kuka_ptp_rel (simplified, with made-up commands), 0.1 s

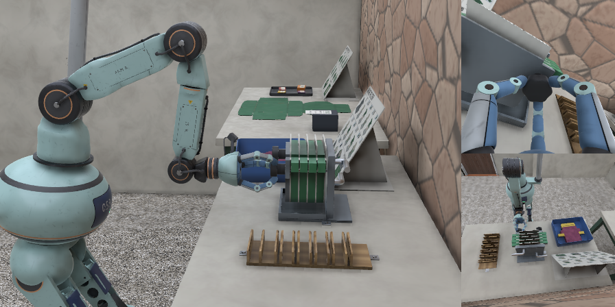R joints 1 51 131 -1 -100 91, 547 -2 939, 100 1 0, 1 -100 -3, 38, tips 0 -29 146, 23 13 145, -23 13 145. Torso joints 280. Base. Camera 622 -1631 1429, -11 96 -26, 99 11 -1

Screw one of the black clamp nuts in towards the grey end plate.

PTP_REL {A1 -0.05, A2 -0.03, A3 -0.01, A4 0.08, A5 -0.09, A6 12.58}
GRIP(23.8)
